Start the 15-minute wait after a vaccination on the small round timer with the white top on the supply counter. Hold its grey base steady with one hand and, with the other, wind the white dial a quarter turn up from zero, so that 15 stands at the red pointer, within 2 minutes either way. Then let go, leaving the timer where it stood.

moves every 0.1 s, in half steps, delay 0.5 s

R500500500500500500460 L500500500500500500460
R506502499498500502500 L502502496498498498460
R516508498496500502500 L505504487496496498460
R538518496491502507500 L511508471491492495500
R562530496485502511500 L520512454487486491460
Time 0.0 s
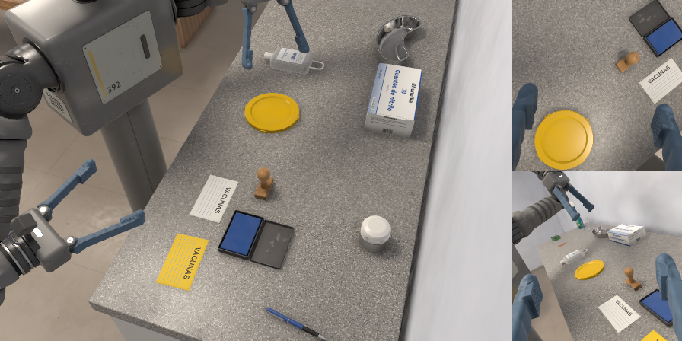C550 R436664381569507572570517431124e353719379 L509664468515590459409496458124e542646553

R584540494479502516500 L526516435481482486482
R602548492476504518500 L533520422478476484500
R614554491476504518500e557468462 L536524414478474482500
R618556491475504516500e567470467 L536524412480472482500
R620556490477504514500e574474475 L536524412482472482500
R620556490479506514500e576476479 L536524412484472481500e504486421
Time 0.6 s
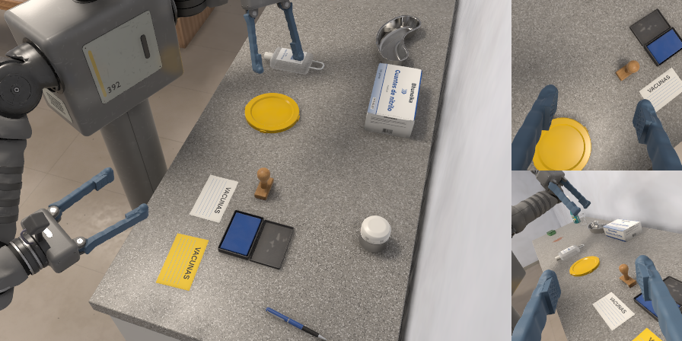C550 R442666381569512571569517430084e355717377 L511665464519588456411496454084e543647551

R620556492481506512500e579480486 L538526412486472483500e501470424
R622556492483506510500e582484492 L538526412489472485500e495456424
R620556492485504508500e584486498 L538528414491472487500e490450423
R620556492486504505500 L538528414493472489500e486448419
R620556494490504503500 L540530416495474490500e480448418
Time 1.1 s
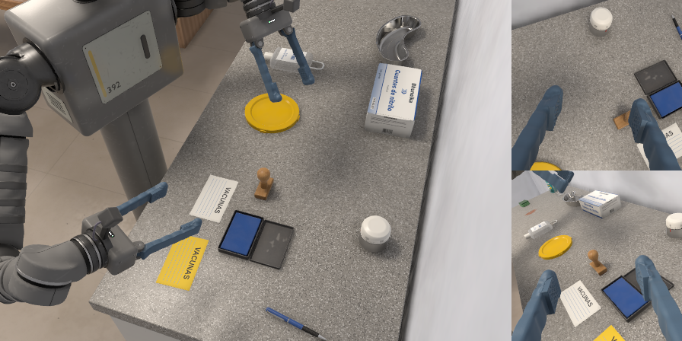C550 R465677379567533567567513427084e366710369 L518670447538578450421499439074e545648538

R620556496492504501500 L540532418495474492500e476452416
R620556498494504499500 L540534418498472496500e474462414
R620556498494504497500 L540536420498472498500e469468413
R621558500495506494500 L541538422498472502500e468472415
R619558503497506492500 L541542424500474504500e464476417
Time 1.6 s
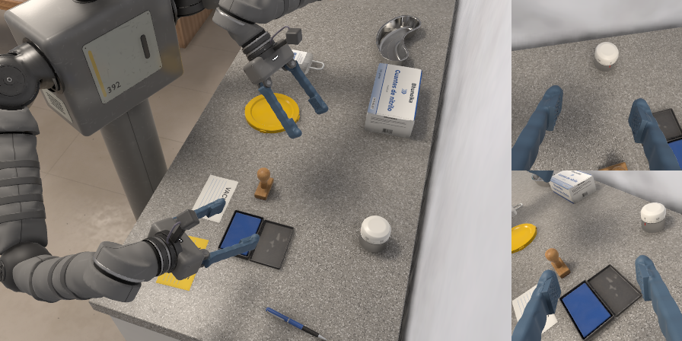C550 R490689378565545561564509424084e384706367 L526676428556569454435502424074e544640521

R617560507501506490500 L543546427501474506500e462482421
R613560507503504488500 L544550433501474508500e463488425
R604558512503504488500 L541550446501476510500e466494437
R588552516503504488500 L536548458501480510500e473500450
R564540516503506490500 L528540473499484508500e481502466
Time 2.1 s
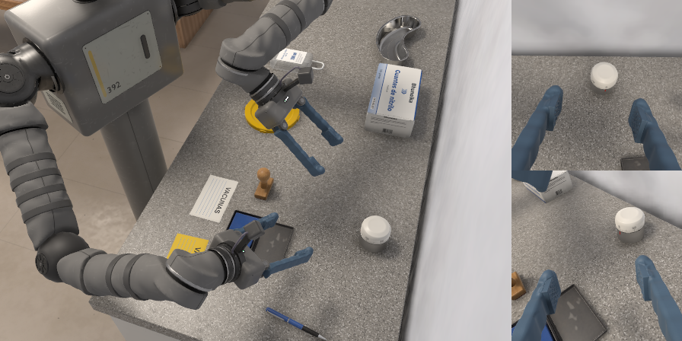C550 R515701377567547557563505423084e402704371 L534683411566567466452502412074e538632502

R542530514503504492500 L519530484499490506500e488500479
R523518510 L509518493498494504500e493498491
L504508498
R504504502500502498500
hold
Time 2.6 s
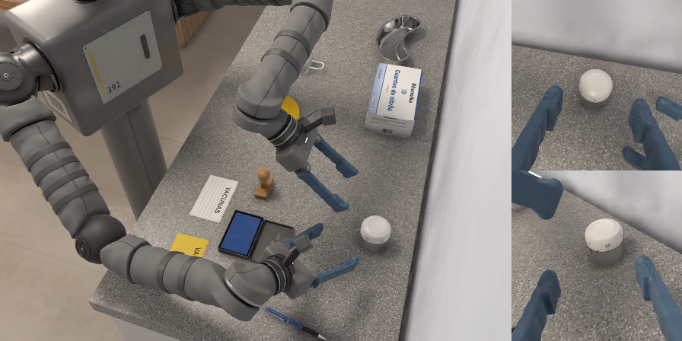C550 R538713379571541557562502421084e419702381 L543693397567571479469501405074e531629486

hold
hold
R515506509 L506506499
R530516521 L512514497
R554528539 L527530493
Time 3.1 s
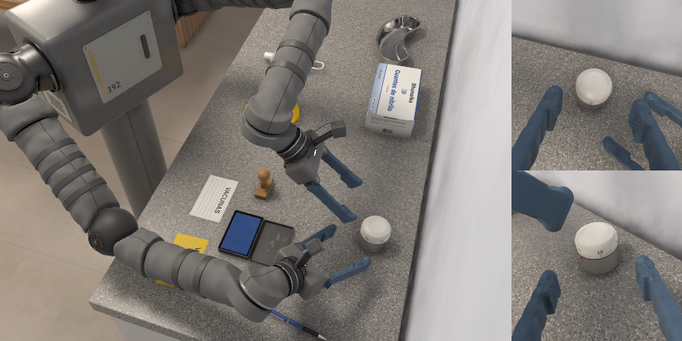C550 R544717381574537556561500420084e423703384 L546697395566573482474500403074e529629484

R569538550 L539542490
R571538551 L549554489e503528494
R563534544 L553560489e501528492
R543524532 L551556489
R528516521498500500466 L545552490
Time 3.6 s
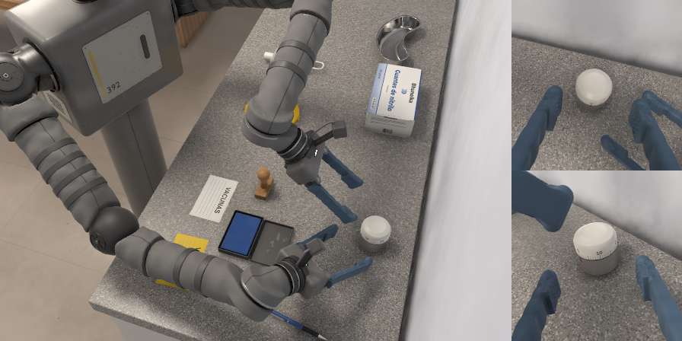C550 R546718382574537556560500420084e424703385 L546698395566573482474500403074e529630484

R515510511 L537542490
L529534493
R502502500 L520520494
L512514497
L506506499
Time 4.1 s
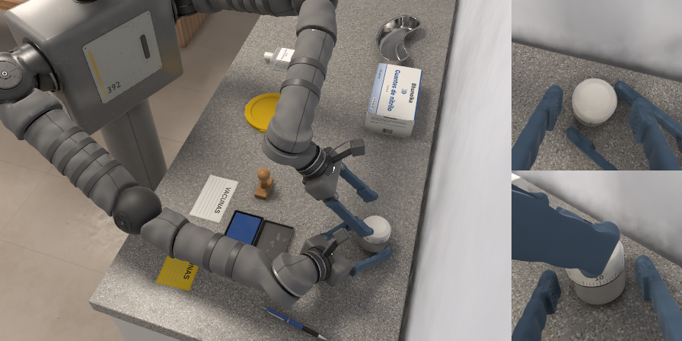C550 R559725391574537556560500420084e436696393 L556709393566573482474500403074e530636482

hold
hold
L500500500500500500476
hold
hold
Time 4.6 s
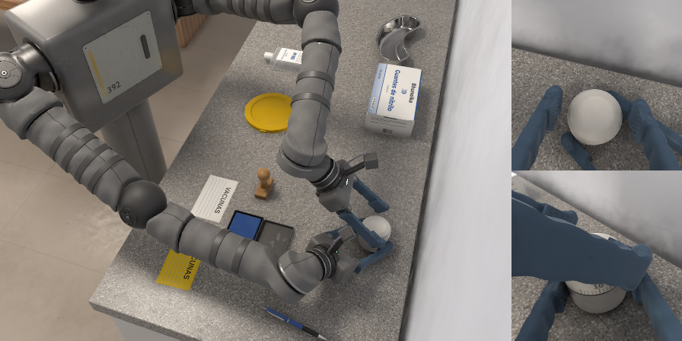C550 R561726393574537556561500420061e438694394 L562716392566573482474500403074e531641482

hold
L502500500
hold
hold
hold
L502500500500504500500
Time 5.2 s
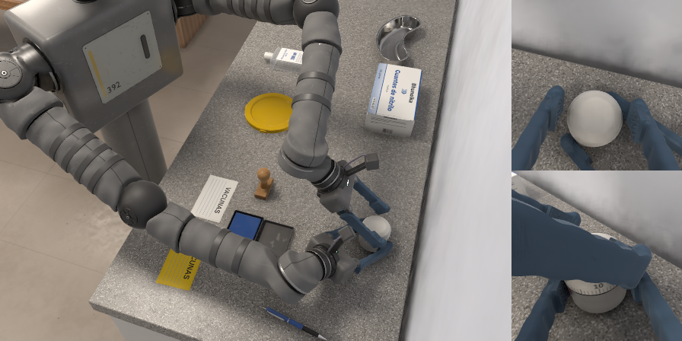C550 R561726393574537556561500420061e438694394 L562716392566573482474500404061e531642482

L500500498500510500500
L500500498500520500500
L500500498500528500500
L500500496500538500500
L500500496500544500500
L498500496500548500500
L498500496500550500500
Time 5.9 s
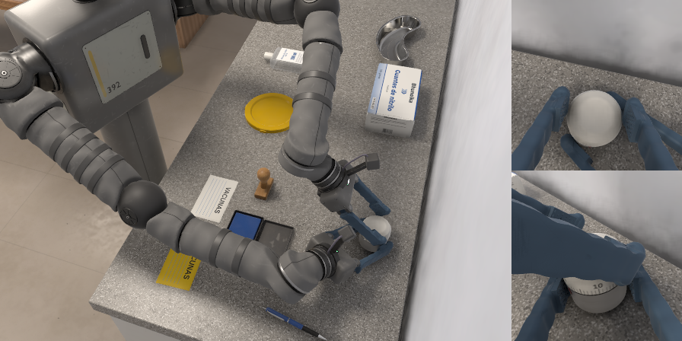C550 R561726393574537556560500420061e438694395 L562716391565573480471500404060e531642482

L498500496500550500500
L498500496500550500500
L498500496500550498500
L496500496500550498500e515506551
L496500496500550498500
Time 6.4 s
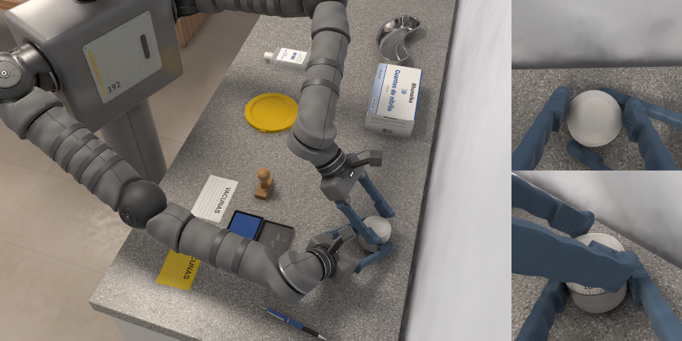C550 R561726393574537556560500420061e438694394 L562716391557573462445500417060e537643493

L496502496500550500500
L496502498500548500500
L496502498500548500500
L496502498500548500500
L496502498500548500500
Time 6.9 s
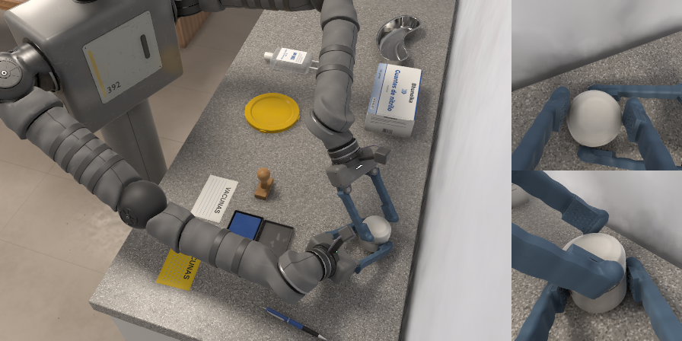C550 R561726393574537556560500420061e438694394 L561716390540573445419500442060e542646505

L496502498500548500500
L496502498500548500500
L496502498500550500500
R500500500500500500500 L496502500500550498500
L496502500500546498500
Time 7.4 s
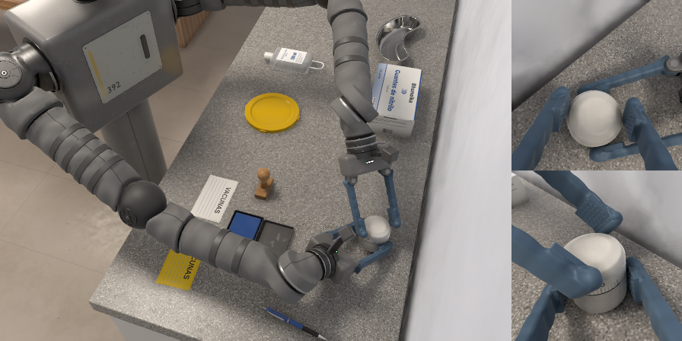C550 R561726393574537556560500420061e438695394 L560716390517573434403500474059e544647513

L496502500500540500500
L496502498500530500500
L496502500500522500500
hold
hold
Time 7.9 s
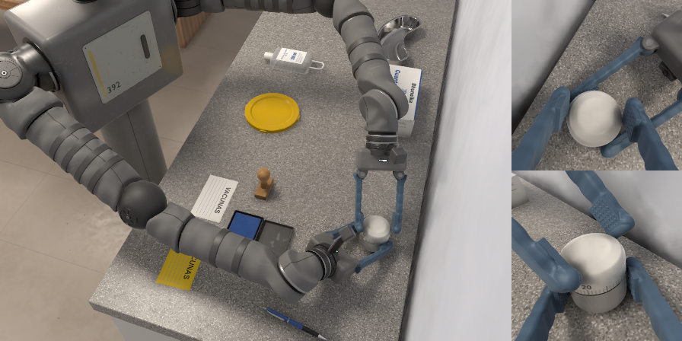C550 R561726393574537556560500420061e438695395 L560716390493573432400500510059e544653514

hold
hold
R500500500500500500519 L500502500500500500514
hold
hold
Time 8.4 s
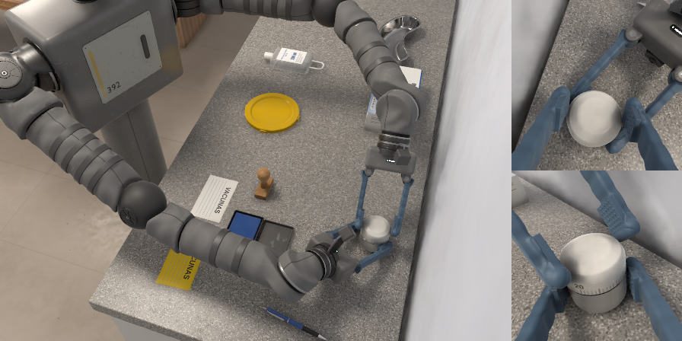C550 R561726393574537556560500420061e438695395 L559716390481573434404500527059e543657510

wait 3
R498498500 L500498500
R493496495 L503490506
R485490487 L506476516
R467478475 L511452533
R452462464 L513432547
R439444456 L518416559
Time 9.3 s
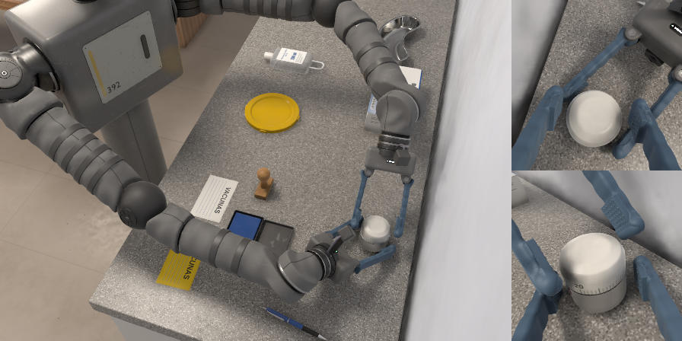C550 R561726393574537556560500420080e438695394 L559716390481573434404500528073e543658510

R433430450e445518455 L518410563
R433424450e450508457 L518408563
R437424454 L516412561
R452436464 L513430549
R465454475 L509452535
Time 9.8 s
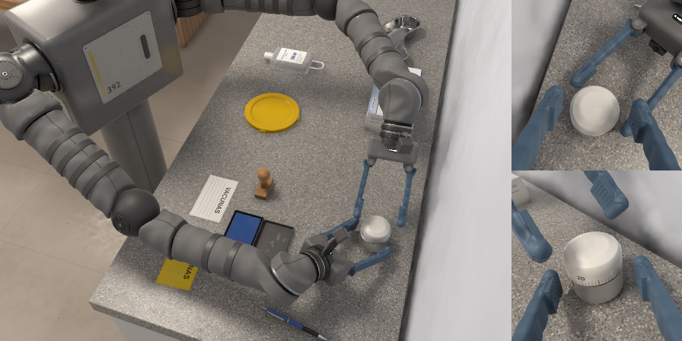C550 R556723389574538555560500420080e433699391 L561710394481573434404500527073e544654515

R483476488 L506476518
hold
hold
L500500500
hold
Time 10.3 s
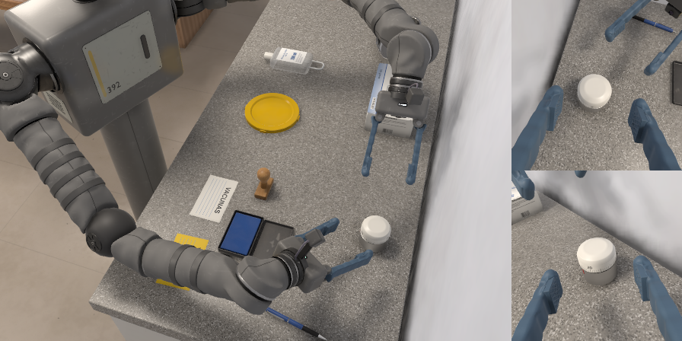C550 R543708379574538555560499420080e422701382 L564691407481573434404500527073e545645527

R500498500
hold
hold
hold
hold
hold
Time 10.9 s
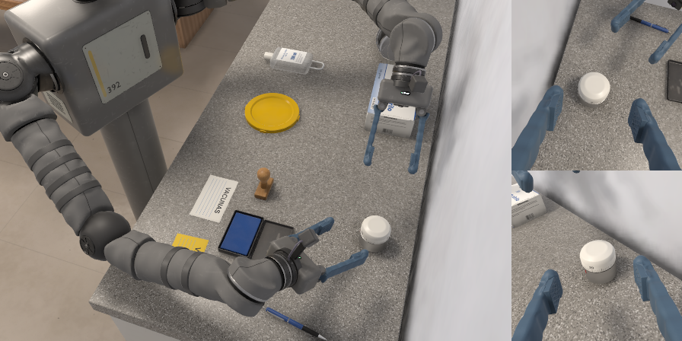C550 R541705378574537556560500420080e421700380 L565688409481573434404500528073e545644529

hold
hold
hold
hold
hold
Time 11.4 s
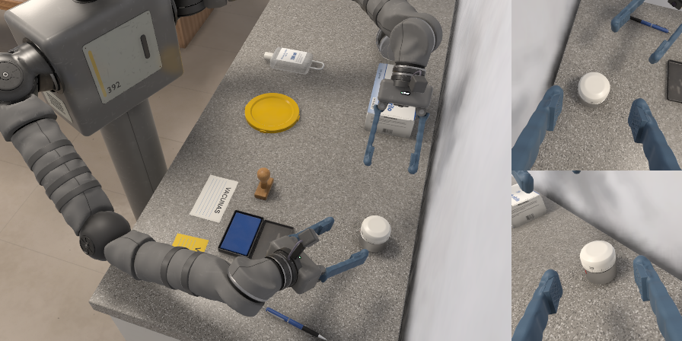C550 R541705378574537556560500420080e421700380 L565688409481573434404500528073e545644529

hold
hold
hold
hold
hold
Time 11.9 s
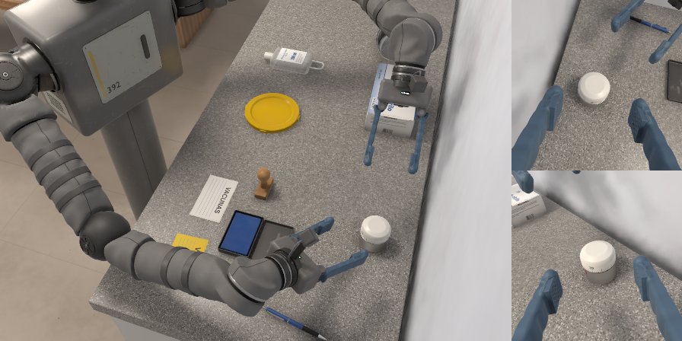C550 R541705378574537556560500420080e421700380 L565688409481573434404500528073e545644529

hold
hold
hold
hold
hold
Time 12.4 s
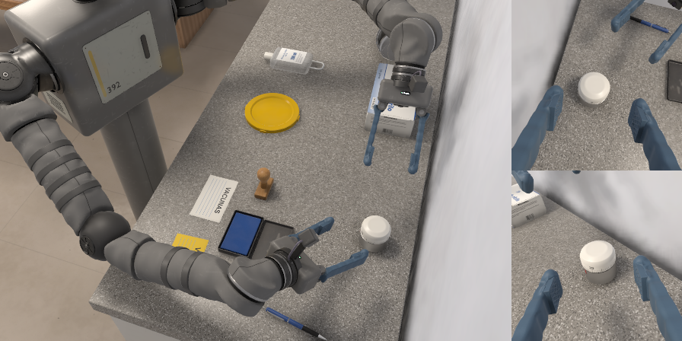C550 R541705378574537556560500420080e421700380 L565688409481573434404500528073e545644529

done
